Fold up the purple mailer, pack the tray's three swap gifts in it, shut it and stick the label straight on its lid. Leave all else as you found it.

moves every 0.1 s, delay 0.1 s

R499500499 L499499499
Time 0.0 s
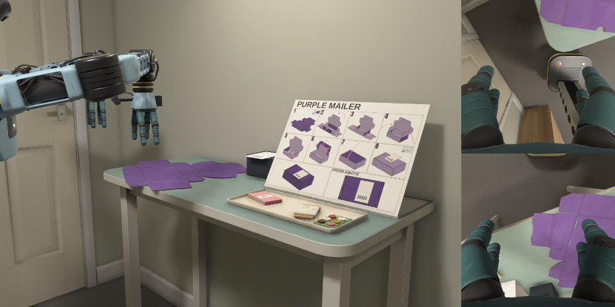C510 R438542552500600500460500591112t519434631i519566631m481566631r481434631e431499476 L376539634500600500540500409111t519566631i519434631m481434631r481566631e303500649

R499497499 L499496499
R499490499e500491501 L500489499e501490500
R500480499e500482501 L500480498e502481500
R500471498e500474501 L500471498e502473500
R499468498e500471501 L499468498e502470500
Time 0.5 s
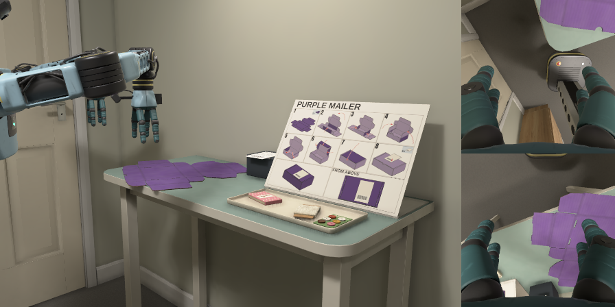C510 R438539552500600500460500591112t519434631i519566631m481566631r481434631e431494477 L376535634500600500540500409111t519566631i519434631m481434631r481566631e303496649

R499469498e500471500 L499469499e501470500
R499474499e500473500 L499474499e500471500
R500483499e500480500 L499483499e500478500
hold
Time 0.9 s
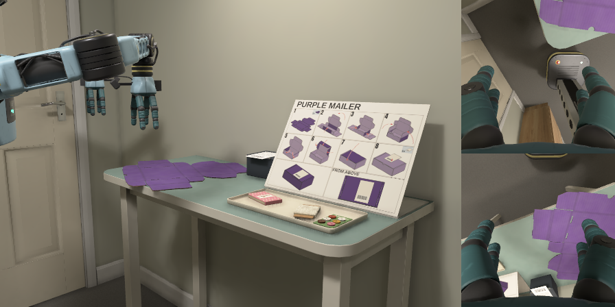C510 R438530552500600500460500591112t519434631i519566631m481566631r481434631e431487477 L376527634500600500540500409111t519566631i519434631m481434631r481566631e303489649

hold
hold
hold
B501502499
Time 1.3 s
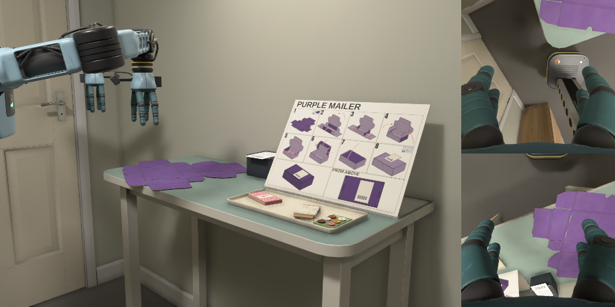C510 R438528552500600500460500591112t519434631i519566631m481566631r481434631e431484477 L376525634500600500540500409111t519566631i519434631m481434631r481566631e303486648

B505510495
R499499499 B511522489
B517534483
B523544478
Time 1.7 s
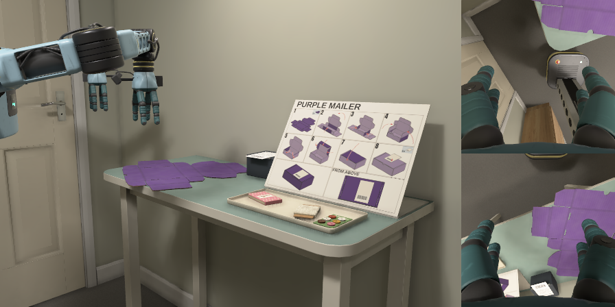C510 R439528555500600500462500592112t519434631i519566631m481566631r481434631e430484480 L379524638500600500538500408111t519566631i519434631m481434631r481566631e305486653

B527551475
B529555473
B529556472
B527553473
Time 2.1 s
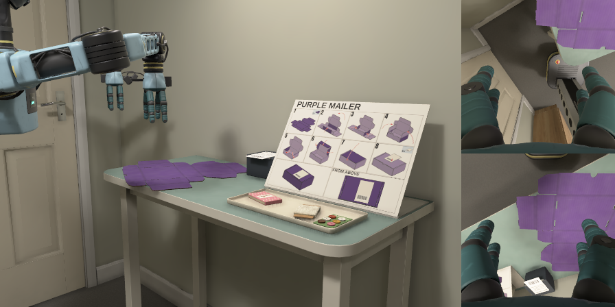C510 R443528572500600500468500595112t519434631i519566631m481566631r481434631e429484495 L389525659500600500532500405111t519566631i519434631m481434631r481566631e316486677

B523546477
B519536482
B513525487
B506512493
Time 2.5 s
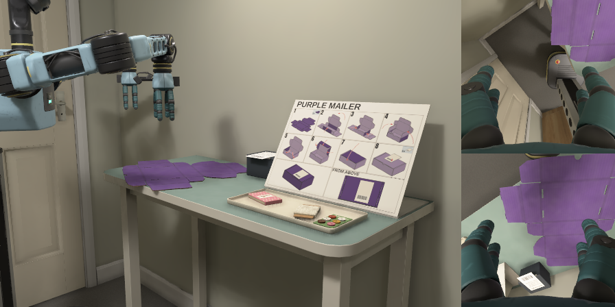C510 R447528585500600499474501597112t519434631i519566631m481566631r481434631e428484509 L399525675500600499526499403111t519566631i519434631m481434631r481566631e328486699

hold
hold
hold
hold
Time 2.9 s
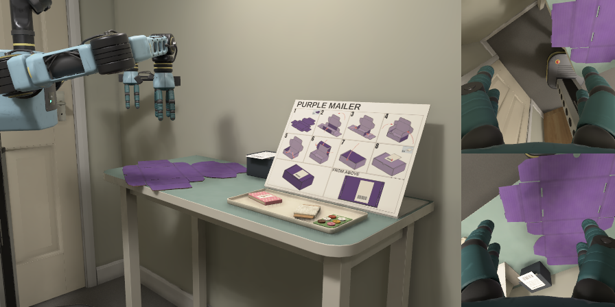C510 R447528584500600500475500597112t519434631i519566631m481566631r481434631e428484511 L400524675500600500525500403111t519566631i519434631m481434631r481566631e330486702

hold
hold
hold
hold
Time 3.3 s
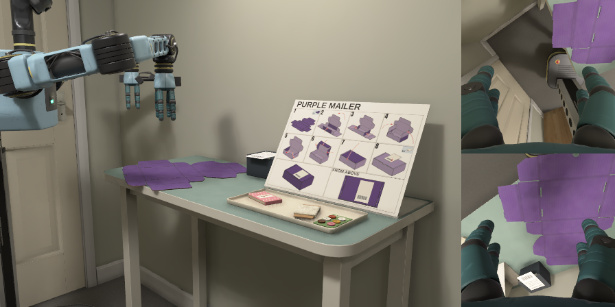C510 R448528585500600500475500597112t519434631i519566631m481566631r481434631e428484512 L400525676500600500525500403111t519566631i519434631m481434631r481566631e330486702

hold
hold
hold
hold
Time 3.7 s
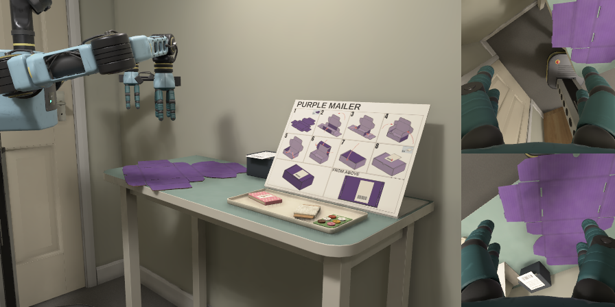C510 R448528585500600500475500597112t519434631i519566631m481566631r481434631e428484512 L400525676500600500525500403111t519566631i519434631m481434631r481566631e330486702

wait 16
R501502498501500500500t500503500i500497500m500497500r500503500 L504502497500508498500t500497500i500504500m500504500r500496500
R503504498502501500500t500512500i500488500m500488500r500512500 L508506496499515497500t500488500i500512500m500512500r500488500
R505506497503501500500 L512509494499522496500t500488500i500512500m500512500r500488500
R506506497504502500500t500511500i500489500m500489500r500511500 L513510494499524495500t500489500i500511500m500511500r500489500
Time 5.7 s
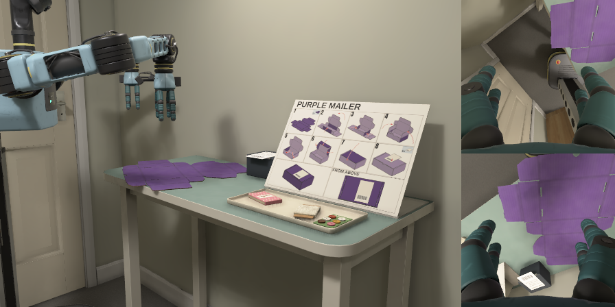C510 R448529585500600501475499597102t519441632i519560632m481560632r481440632e428485511 L402526675501600499516499401102t519559632i519440631m481440631r481559632e331486702

R506507496504502500500t500511499i500490499m500490499r500510499 L514510494499525494500t500489500i500511500m500511500r500489500
R505507497504502500500t500511497i500489499m500489499r500511499 L514509494499525494500t500489497i500511498m500511498r500489498
R506507497504502500500t500511491i500489494m500489494r500511494 L514509494499525494500t500489492i500511494m500511494r500489494
R507508497504502501500t500516484i500487487m500487487r500513487 L514510495499525495500t500486485i500512487m500512487r500488487
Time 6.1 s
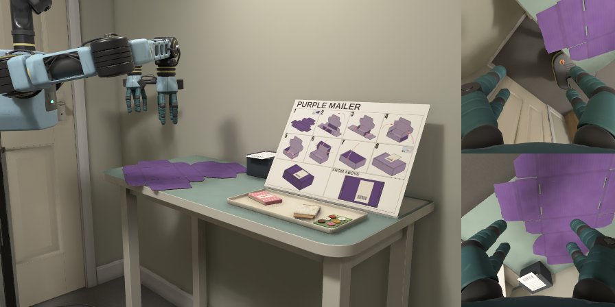C510 R450531584500600504477496597079t519453631i519549631m481549631r481451631e428487509 L406529674506600497492498400079t519547631i519452631m481452631r481548631e332486702

R508509496505502501500t500515484i500483483m500483483r500517483 L514510495499525495500t500485484i500516483m500516483r500484483
R509511496505502501500t500512488i500486485m500486485r500514485 L514510495499525495500t500488487i500514485m500514485r500486485
R509511496506502500500t500509492i500490489m500490489r500510489 L514510494499525494500t500491491i500511489m500511489r500489489
R509511496506503500500t500503497i500492493m500492493r500508493 L514510494499525494500t500497497i500508493m500508493r500492493e507497499
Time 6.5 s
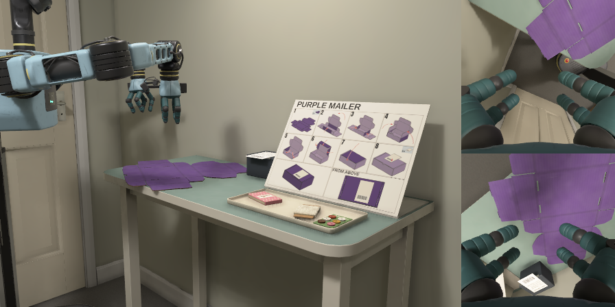C510 R453534584499600509479491597044t519471613i519531616m481531616r481469616e428489507 L411532672510599494465498406044t519529614i519469616m481469616r481531616e334486702

R509511496506503500500t500502498i500498497m500498497r500502497 L514510494498525494500t500496498i500507497m500507497r500493497e507497499
R510511496506503500500t500502499i500498498m500498498r500502498 L514510495498524494500i500501498m500501498r500499498
R510511496506503501500t500500499i500501500m500501500r500499500 L514510495499524494500t500497498i500503498m500503498r500497498
R510511496506502501500t500504498i500494497m500494497r500506497 L514510495499524494500t500491494i500513492m500513492r500487492
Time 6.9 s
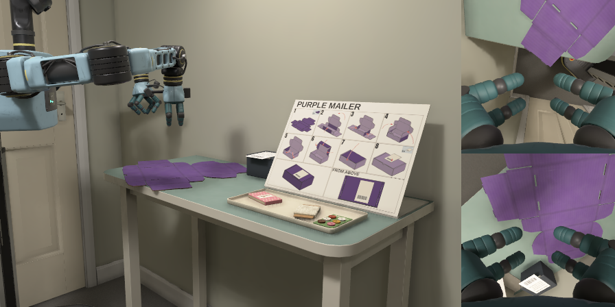C510 R456538583499599516483484597033t519476610i519525610m481525610r481475610e428493503 L416536671514598488438499422031t519524610i519476610m481476610r481524610e337485702

R510511496506502501500t500501500i500498499m500498499r500502499 L514510494500525494500t500500499i500501499m500501499r500500499
R510512496506503500500t500505498i500494497m500494497r500506497 L514510494500525494500t500502501i500498501m500498501r500502501
R509512496506503500500t500499500i500501500m500501500r500499500 L514510494500525493500t500504502
R509512496506503500500 L514510494500525492500
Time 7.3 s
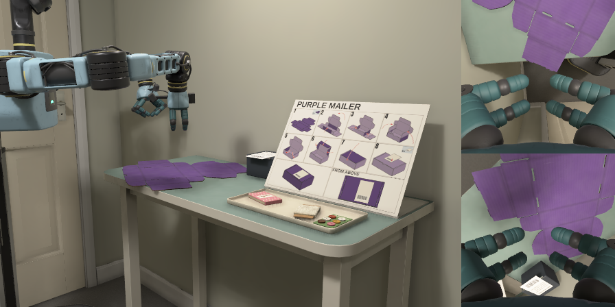C510 R460541582498598522485478596028t519478609i519522609m481522609r481478609e427495501 L421539669515598484421503439024t519521608i519481607m481481607r481520607e339485702

R509511496506503501500t500498501 L514510494501524492500
R510511496506503501500t500499501 L514510495501524492500e511498498
R510512496506503501500 L515511495501524492500
R510512496506502500500 L515511495501524491500
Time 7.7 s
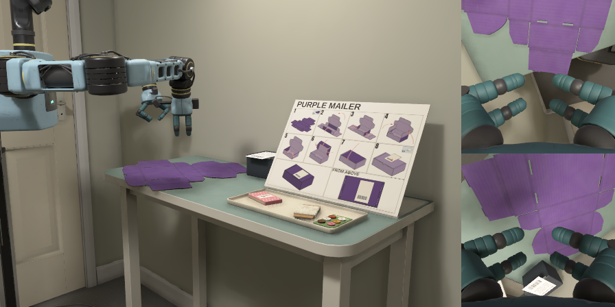C510 R463545582498596528489472595030t519477609i519523609m481523609r481477609e427498499 L425543667518596480408510462029t519523609i519477609m481477609r481523609e342486702

R510512496506502500500 L515511494501524491500
R510511496506503500500 L515511494502523490500
R509511496506503500500 L514510494502523490500
R509511496506503500500 L515510495502523489500
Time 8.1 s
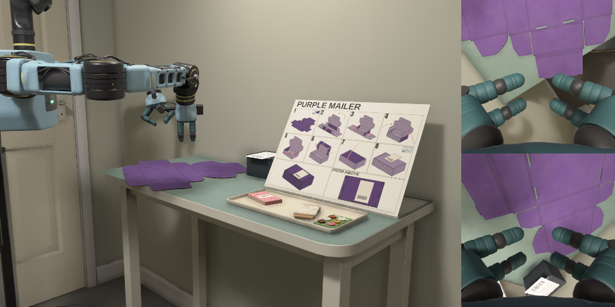C510 R466549581498594534491466594030t519477609i519523609m481523609r481477609e426501497 L431546666521595476403519488029t519523609i519477609m481477609r481523609e346486701

R509511496506503500500 L514510494502523489500
R509511496506502501500 L514511494502523489500
R509511497506502501500 L515511494502523489500
R509511496505502501500 L515511495502522489500e512503497
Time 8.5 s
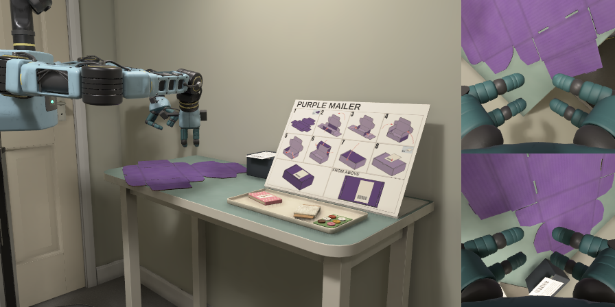C510 R470553580499591541495459591030t519477609i519523609m481523609r481477609e425504495 L436550664526592471406531516029t519523609i519477609m481477609r481523609e350488701

R509511497505503500500e499506499 L515511495503522489500
R508510497505503500500e498504497 L514510495503522489500
R507509497505502500500 L514510495503522489500
R505507497504502500500 L514510494502523489500
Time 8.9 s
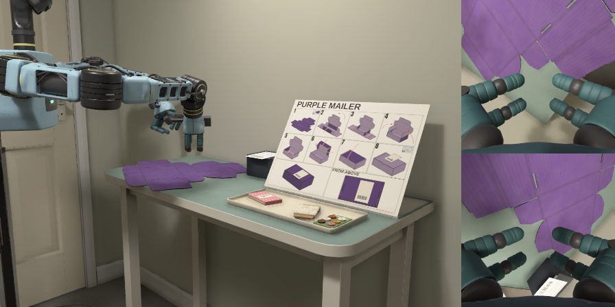C510 R473556579499589545497455589030t519477609i519523609m481523609r481477609e425506494 L441554663528590468416539536029t519523609i519477609m481477609r481523609e352488700

R505506498503502500500 L515511495502523489500
R505506498503502500500 L515511495502523489500
R505506498503501500500 L515511495502522489500
R504506498503501500500 L514510495502521490500
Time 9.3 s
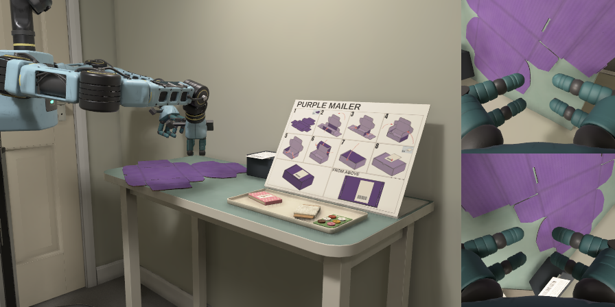C510 R475558579500587549499451587030t519477609i519523609m481523609r481477609e424507494 L446557661530588462433547557029t519523609i519477609m481477609r481523609e356491699

R503504498 L510507495502515492500
hold
hold
L499499499500501499500
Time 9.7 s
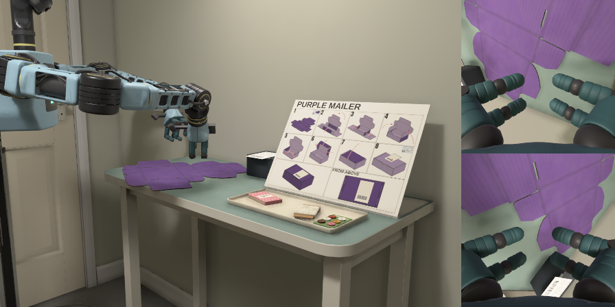C510 R476560578500586551500449586030t519477609i519523609m481523609r481477609e424508494 L450560660530586458449551569029t519523609i519477609m481477609r481523609e360494698

hold
hold
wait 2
R498499500501500500500
hold
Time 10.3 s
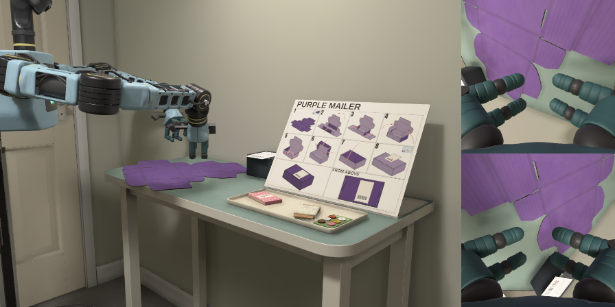C510 R476560578500586551500449586030t519477609i519523609m481523609r481477609e424508494 L450560660530586458450552569029t519523609i519477609m481477609r481523609e360494698

R498499499 L498499499
hold
hold
hold
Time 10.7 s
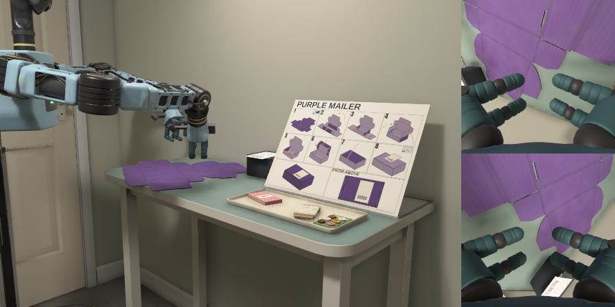C510 R476560578500586552500448586030t519477609i519523609m481523609r481477609e424508493 L449560660530586458450552569029t519523609i519477609m481477609r481523609e360494698

R499507501 L501507499
R500516503 L502516498
R500526505 L504526497e511508495
R501531506 L504531496e514510494
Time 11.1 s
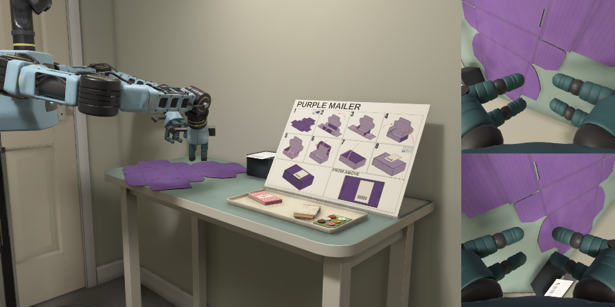C510 R476564579500586552500448586030t519477609i519523609m481523609r481477609e424510494 L450564659530586458450552569029t519523609i519477609m481477609r481523609e361496697

R501534506 L505533496e515510492
R501534506 L504534496
R501531505 L504531496
R500527505 L503528497
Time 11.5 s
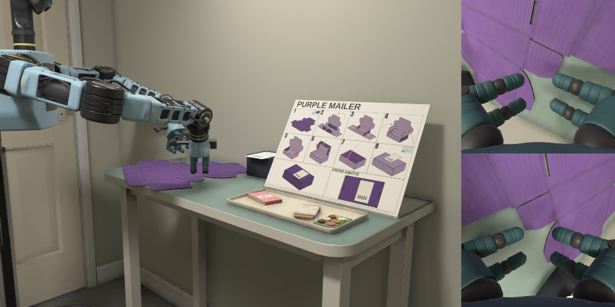C510 R477573581500586552500448586030t519477609i519523609m481523609r481477609e424513497 L452573658530586458450552569029t519523609i519477609m481477609r481523609e364498695

R500521504 L502521496
R499515504 L501515496
R498508505 L501508494
R497504505 L501503493
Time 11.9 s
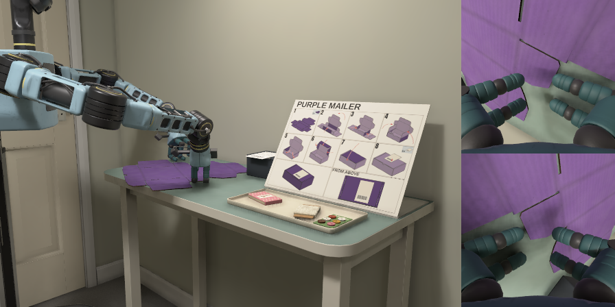C510 R477580583500586552500448586030t519477609i519523609m481523609r481477609e424517500 L453580657530586458450552569029t519523609i519477609m481477609r481523609e367502694

R497501505 L501500494
R497499504 L501499495
R497497504501500500500 L500497496
R498495503502501500500 L500495496498500499500
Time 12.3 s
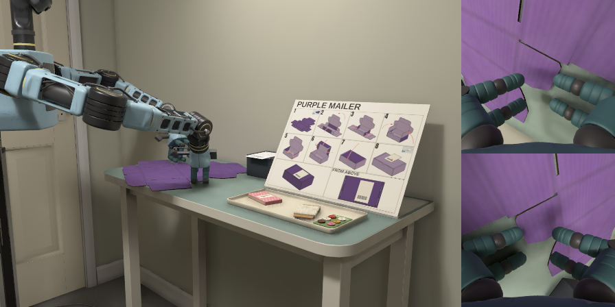C510 R477581584500586552500448586032t519475609i519523609m481523609r481477609e424517501 L453581656530586458450552569031t519525609i519477609m481477609r481523609e368502693

R498491503504501500500 L500491496497500498500t500498500
R498488503505501500500t500503499 L500488496495500497500t500497499
R497484504507500500500t500504498 L501485495495500496500t500496499
R496483506507500500500t500505498 L501483493494500496500t500495499
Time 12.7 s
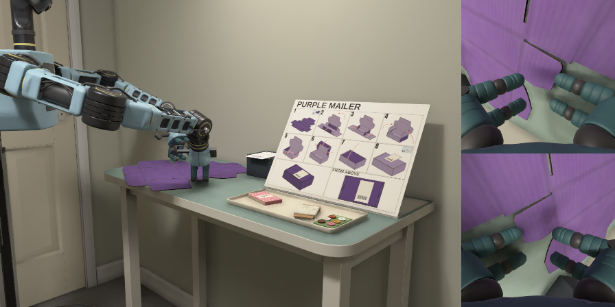C510 R477578584500584555500445584033t519474610i519523609m481523609r481477609e424517499 L453578656532583455452555568032t519526610i519477609m481477609r481523609e366502694

R496481509508500500500 L502481491494499495500t500495498
R495479511509501500500t500505499 L503479488493499495500
R494478516509501500500e500496497 L504478483493499495500t500495499
R493479520508501500500 L506479479493499495500t500496500e501496500
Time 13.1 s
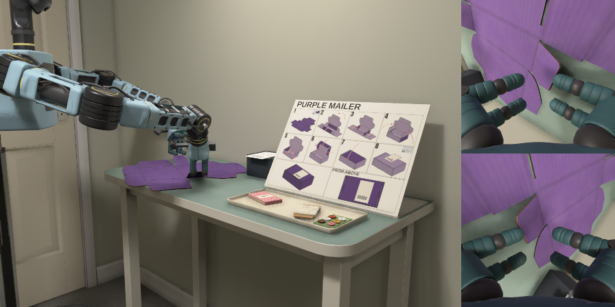C510 R475571586500579562500438579028t519479607i519523609m481523609r481477609e423517497 L454571653536579450454562564028t519522607i519477609m481477609r481523609e364502696

R491481526508500500500t500501501 L508481474493500495500t500498501
R490484530507500500500 L509484470494500496500
R489489533t500498502 L510489467496500497500t500501502
R488494534t500497501 L510494465t500503501
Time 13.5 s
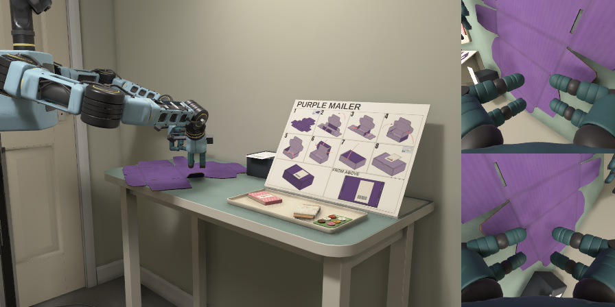C510 R473566595500574567500433574027t519480608i519523609m481523609r481477609e424516499 L457566644539574445457567560026t519520608i519477609m481477609r481523609e366501695

R487501534 L509501464
R488509532 L509509466
R489517528 L508517471e521503485
R491522523499500500500 L507522475501500501500e521504484
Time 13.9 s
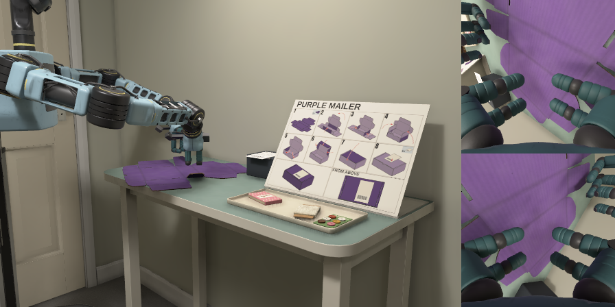C510 R470567605500574568500432574030t519477609i519523609m481523609r481477609e425517504 L460567635539573445457568559029t519522609i519477609m481477609r481523609e370501692

R493523517 L504523482e516508487
R495521512 L502521487e513510489
R496516507 L501516492e507509493
R497512504 L500511495
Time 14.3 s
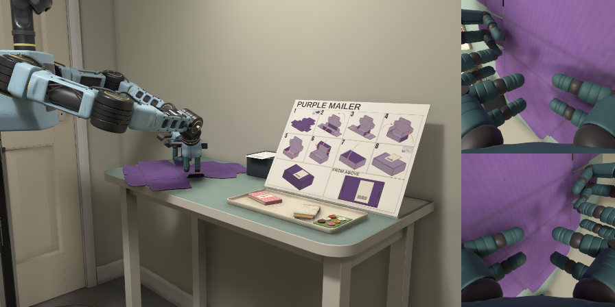C510 R468574610500574567500433574030t519477609i519523609m481523609r481477609e426520510 L462574629539574445457567560029t519523609i519477609m481477609r481523609e375503688

L499507497
R498504500
L500501499
R499501499 L500501499
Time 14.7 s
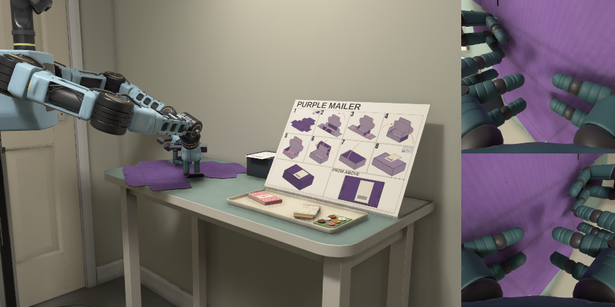C510 R468577611500574567500433574030t519477609i519523609m481523609r481477609e425521512 L462577628539574445457567560029t519523609i519477609m481477609r481523609e376504687

hold
R500499499 L499499500
R501491495 L497490505
R503481489 L495481510
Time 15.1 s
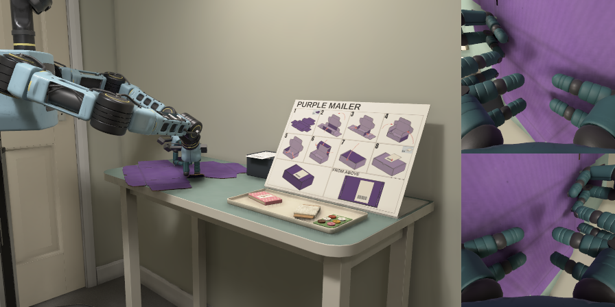C510 R468577611500574567500433574030t519477609i519523609m481523609r481477609e425521511 L462576629539574445456567560029t519523609i519477609m481477609r481523609e376504687

R505474481499500500500 L493474518501500500500
R506471475498500500500e502483482 L490471523502500501500
R504472467496500500500 L485472529503500502500
R502473460495500500500 L478474533504501503500
